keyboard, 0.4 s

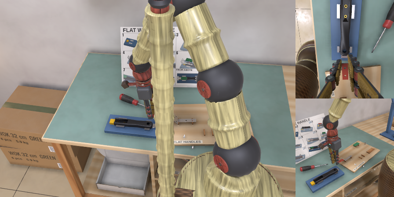R -47 969 905, 8 100 0, 12 -1 99, 17. Camera 1080, -4 70 72, 100 6 0

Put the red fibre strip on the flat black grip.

> a99 f3 w19 e2 j3 x7
